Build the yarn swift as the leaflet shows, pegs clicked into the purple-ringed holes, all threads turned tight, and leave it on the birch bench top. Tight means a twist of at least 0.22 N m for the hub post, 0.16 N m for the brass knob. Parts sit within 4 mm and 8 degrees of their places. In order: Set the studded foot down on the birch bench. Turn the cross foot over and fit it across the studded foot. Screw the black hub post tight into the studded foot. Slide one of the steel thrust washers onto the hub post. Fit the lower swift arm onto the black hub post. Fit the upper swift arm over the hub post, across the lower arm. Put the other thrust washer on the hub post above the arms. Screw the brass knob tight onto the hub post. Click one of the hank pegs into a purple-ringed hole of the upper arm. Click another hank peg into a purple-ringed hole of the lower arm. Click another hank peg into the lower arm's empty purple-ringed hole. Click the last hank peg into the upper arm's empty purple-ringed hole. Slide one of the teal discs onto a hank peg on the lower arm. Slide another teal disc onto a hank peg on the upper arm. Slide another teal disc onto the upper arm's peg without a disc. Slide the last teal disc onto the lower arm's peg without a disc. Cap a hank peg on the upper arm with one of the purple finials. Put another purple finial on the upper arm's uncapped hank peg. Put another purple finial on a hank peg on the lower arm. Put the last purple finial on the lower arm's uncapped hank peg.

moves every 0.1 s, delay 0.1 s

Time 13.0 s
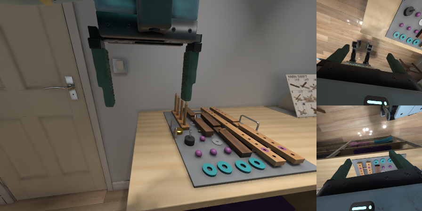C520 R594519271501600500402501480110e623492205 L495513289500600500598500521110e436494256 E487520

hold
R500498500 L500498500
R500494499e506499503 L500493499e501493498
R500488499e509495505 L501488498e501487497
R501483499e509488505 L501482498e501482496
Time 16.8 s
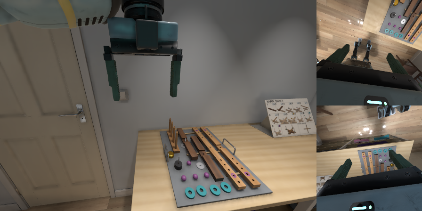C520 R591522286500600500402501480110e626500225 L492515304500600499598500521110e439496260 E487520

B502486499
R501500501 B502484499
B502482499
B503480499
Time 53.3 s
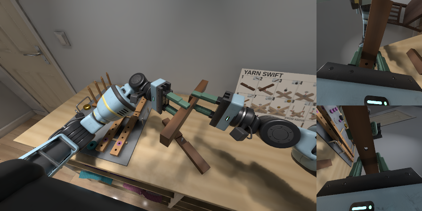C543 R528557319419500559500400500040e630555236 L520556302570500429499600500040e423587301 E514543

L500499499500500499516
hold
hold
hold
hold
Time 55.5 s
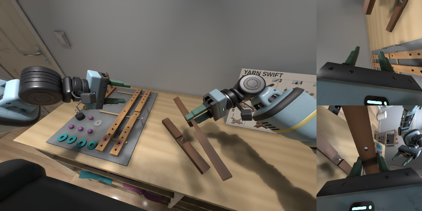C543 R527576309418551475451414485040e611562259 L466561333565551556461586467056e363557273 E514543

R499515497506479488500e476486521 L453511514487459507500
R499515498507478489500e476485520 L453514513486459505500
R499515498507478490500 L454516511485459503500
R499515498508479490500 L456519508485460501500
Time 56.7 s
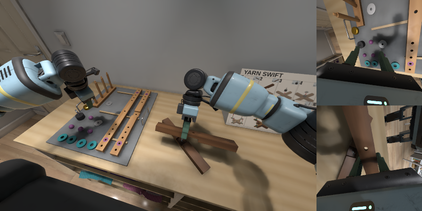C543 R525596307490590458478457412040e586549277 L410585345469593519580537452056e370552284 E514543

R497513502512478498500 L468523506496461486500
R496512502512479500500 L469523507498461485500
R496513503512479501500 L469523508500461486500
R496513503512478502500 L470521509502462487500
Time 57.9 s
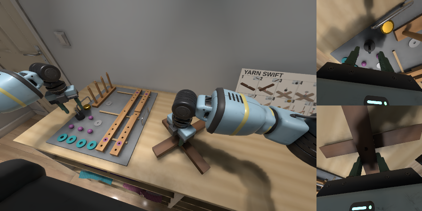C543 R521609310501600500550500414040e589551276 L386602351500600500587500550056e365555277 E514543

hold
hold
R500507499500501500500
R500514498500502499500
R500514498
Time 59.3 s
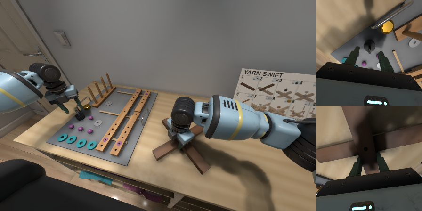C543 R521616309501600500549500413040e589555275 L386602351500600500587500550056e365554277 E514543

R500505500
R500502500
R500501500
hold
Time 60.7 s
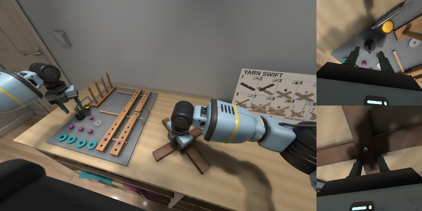C543 R521621309501600500548500412050e589558275 L386602351500600500587500550056e365555277 E514543

hold
hold
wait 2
R501485500
R505471502500500501500e507482500
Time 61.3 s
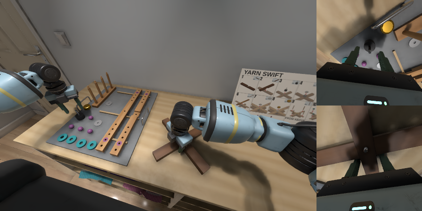C543 R521621309502600500548499412056e589556275 L386602351500600500587500550056e365555277 E514543

R520473512498499505500
R535483521494499510500
R545489527493499512500
R547491529493499513500
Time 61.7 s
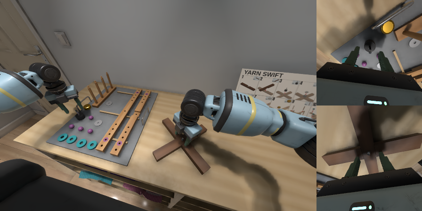C543 R529611314494600497549500413056e596553272 L386602351500600500587500550056e365555277 E514543

R546492528493499513500
R543492527493499511500
R534493521495499509500
R523496514497500506500
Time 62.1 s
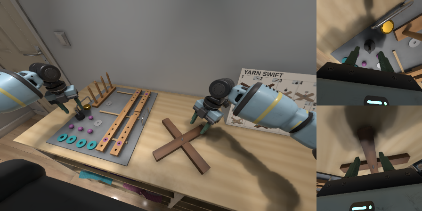C543 R551607327474595485550500413056e603554268 L386602351500600500587500550056e365554277 E514543

R512498507498500503500
hold
hold
hold
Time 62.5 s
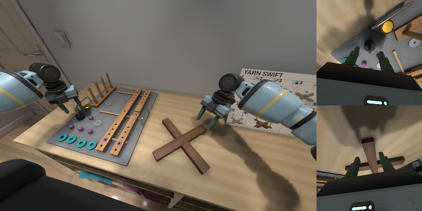C543 R556606329470594483550500414056e602554268 L386602351500600500587500550056e365554277 E514543

hold
R501513500501501499500e501502499 L501510500e500499500
R502526500501502499500e501508497 L502520500499501501500
R502531499e499513498 L501523500
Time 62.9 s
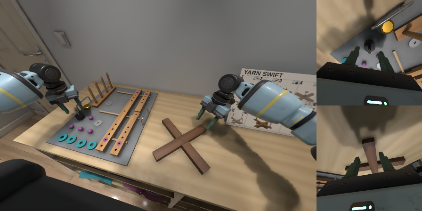C543 R556608329470594484550501413056e602555268 L386604351500600500587500550056e365555277 E514543

R501526500500501500500e498512499 L501522500
R500516500 L500519499
L500517500
L500510500
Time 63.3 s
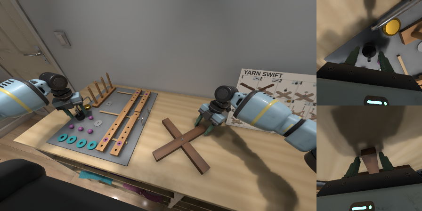C543 R556619329471594484548500412056e602560267 L386613351499600499587501549056e366557277 E514543

hold
R500500500
R500500500500500500483 L500500500500500500460
L500500500500500500460
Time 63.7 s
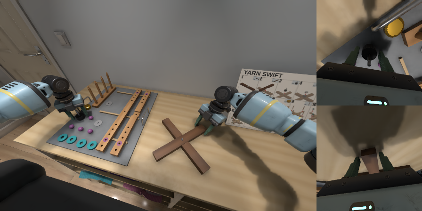C543 R556619329471594484548500412049e602560267 L386616351499600499587501549049e366558277 E514543

L500500500500500500460
L500500500500500500490
L500500500500500500490
L500500500500500500490
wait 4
L505486499500499500500
L512472497500498500500
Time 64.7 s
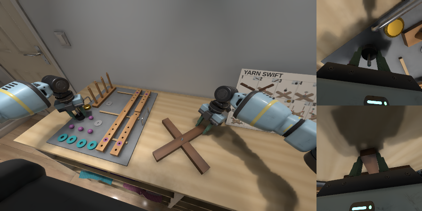C543 R556619329471594484548500413040e602560267 L386616351499600499587501549041e366557277 E514543

L527468493500497500500
L542472489500496500500
L552479486500494500500
L555488486500494499500
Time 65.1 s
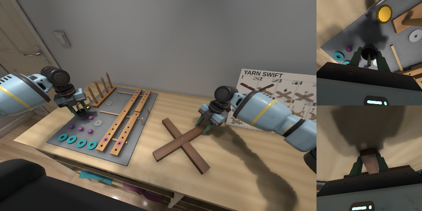C543 R556619329471594484548500413040e602560267 L397604348499600500585501553041e366556278 E514543

L557494485500494499500e512505515
L557497485500494500500
L557499485500493500500
L557500485500494499500
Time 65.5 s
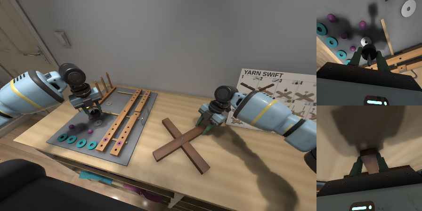C543 R556619329471594484548500412040e602560267 L421600341499600500580501560041e372558284 E514543

L557500485500494499500
L557500485500494499500e530508524
L557500485500494500500e532500525
L557500485500494500500e534494526
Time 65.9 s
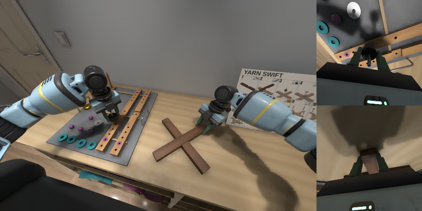C543 R556619329471594484548500413040e602560267 L446600334500600500574500568041e383563294 E514543

L557500485500494499500e537494525
L557500485499494499500e540493524
L557499485500494499500e543492522
L557500485500494500500e547497519
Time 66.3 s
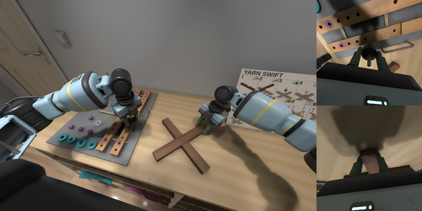C543 R556619329471594484548500412040e602560267 L470601328499600500567501574041e399560305 E514543

L557500485500494500500e550502515
L557500485500494500500e552503512
L557501486500494499500e552503508
L556504485500494499500e553503504
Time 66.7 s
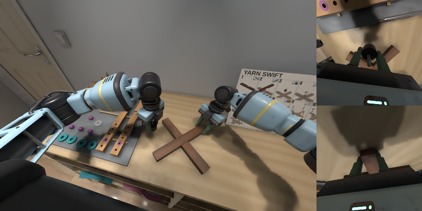C543 R556619329471594484548500413040e602560267 L498601320499600500559501580041e427561312 E514543

L555507485500494500500e552503500
L553509486501495500500e551504497
L543509489501496499500e541504495
L530508492500497499500e528503495
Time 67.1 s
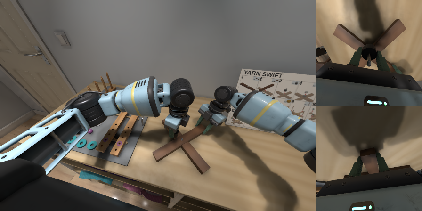C543 R556619329471594484548500413040e602560267 L519604315499600500553501585041e444562312 E514543

L515504496
L505502499
hold
hold
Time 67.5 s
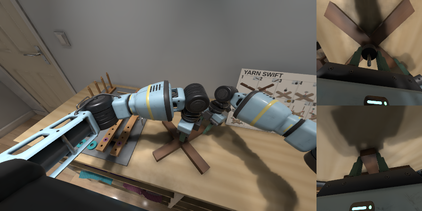C543 R556619329471594484548500413040e602560267 L527606313500600500551500586041e452562310 E514543

hold
L499505501
L500510502
L500510502499500499500
L500507501
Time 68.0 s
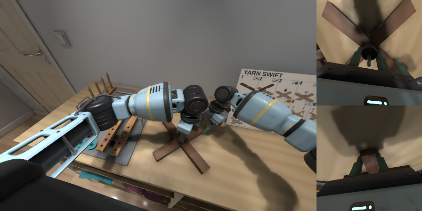C543 R556619329471594484548500413040e602560267 L527608313500600500551500586041e451564310 E514543

L500504500500500500500
hold
hold
L500500500
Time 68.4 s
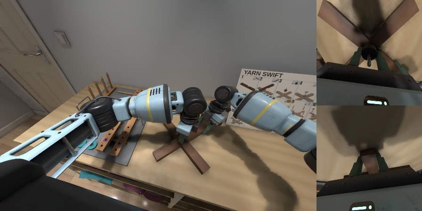C543 R556619329471594484548500413040e602560267 L527610313500600499551501586041e451565310 E514543

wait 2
L499503500500500500504
L499506500500503501500
L499505500500523501500
L500501500500544500500
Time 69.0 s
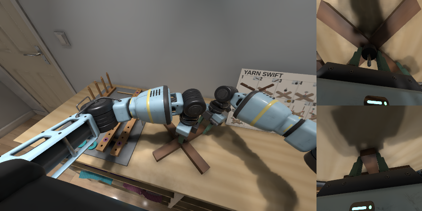C543 R556619329471594484548500413040e602560267 L527612313499600499556501583041e451565309 E514543

L500501500500553500500e499491503
L500501500500556500500
L500501500500556500500
L500501500500556500500e499492502
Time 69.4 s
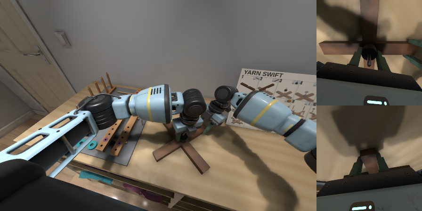C543 R556619329471594484548500412040e602560267 L527611313499600499600501509041e451562311 E514543

L500501500500556500500
L500501500500556500500
L500501500500555500500
L500501500500556500500e499493501
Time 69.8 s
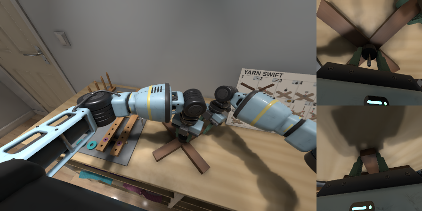C543 R556619329471594484548500412040e602560267 L527611313499600500580500440041e451559311 E514543

L500501500500556500500
L500501500500556500500
L500501500500556500500
L500501500500556500500e500494501
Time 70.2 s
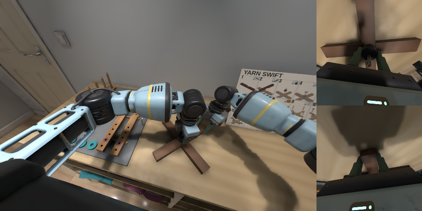C543 R556619329471594484548500413040e602560267 L527612313499600500499500400041e450557312 E514543

L500501500500555500500
L500501500500556500500
L500502500500556500500e501495501
L500502500500556500500
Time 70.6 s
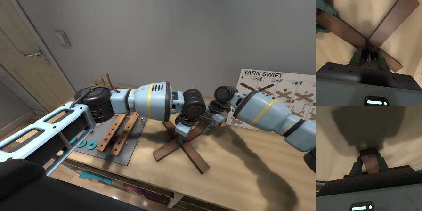C543 R556619329471594484548500413040e602560267 L527612313500600500433500426041e450555312 E514543

L500502500500555500500
L500502500500555500500
L500502500500556500500e501497500
L500502500500556500500
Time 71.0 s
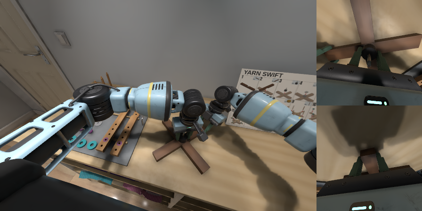C543 R556619329471594484548500412040e602560267 L527612313500600500400500509041e450553312 E514543

L500502500500556500500
L500502500500556500500e501496501
L500502500500556500500
L500502500500554500500
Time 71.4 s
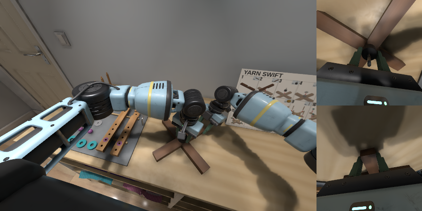C543 R556619329471594484548500412040e602559267 L527612313500600499431500573041e450551312 E514543

L500502500500545500500
L500502500500532500500
L500502500500517500500
L500501500500506500500
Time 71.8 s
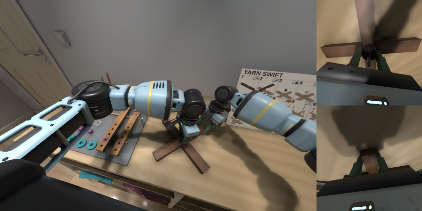C543 R556619329471594484548500412040e602560267 L527612313500600499484501599041e450551312 E514543

hold
hold
L500502500500500500510
L500502500500500500509
hold
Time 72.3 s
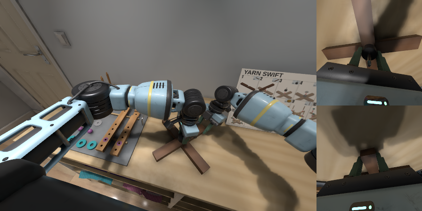C543 R556619329471594484548500412040e602560267 L527612313500600499486501599050e450551312 E514543

hold
L500499500500487500500e501497500
L500499500500465500500
L500500500500450500500
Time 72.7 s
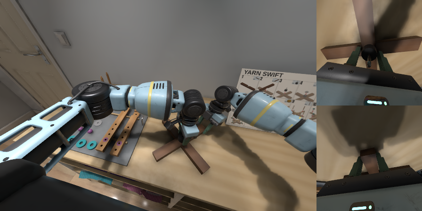C543 R556619329471594484548500412040e602560267 L527612313499600499472501596050e450551312 E514543

L500501500500445500500e500502500
L500500500500444501500
L500499500500444501500
L500500500500444500500
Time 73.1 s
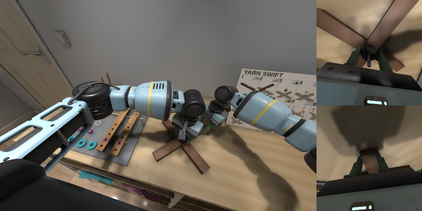C543 R556619329471594484548500412040e602560267 L527612313499600499411500545050e451552312 E514543

L500500500501444500500e499501500
L500500500500445500500
L500500500500445500500
L500500500500444500500
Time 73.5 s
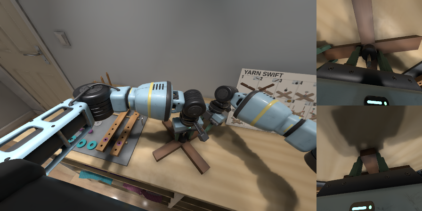C543 R556619329471594484548500412040e602560267 L527612313500600499406499465050e450554312 E514543

L500501500500444500500e500503499
L500500500500444500500
L500500500500444500500
L500501500500444500500e501504500
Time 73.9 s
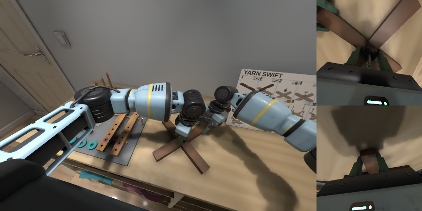C543 R556619329471594484548500413040e602560267 L527612313500600500453499412050e450555312 E514543

L500500500500444500500
L500499500500444500500
L500500500500444500500
L500500500500444500500e501504499
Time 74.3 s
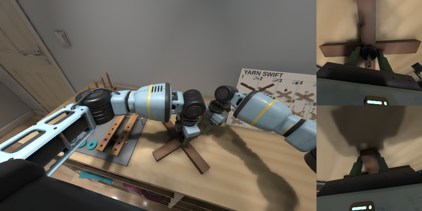C543 R556619329471594484548500412040e602560267 L527612313500600500534500406050e450557311 E514543

L500500500500444500500
L500500500500445500500
L500501500499444500500e500506499
L500500500500444500500
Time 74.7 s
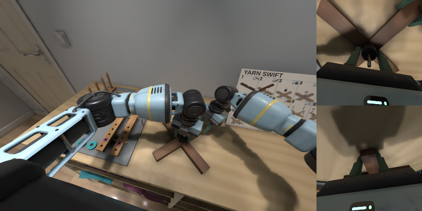C543 R556619329471594484548500412040e602560267 L527612313499600500596500471050e451561311 E514543

L500500500500444500500
L500500499500444500500
L500500500500444500500e501505498
L500500500500444500500
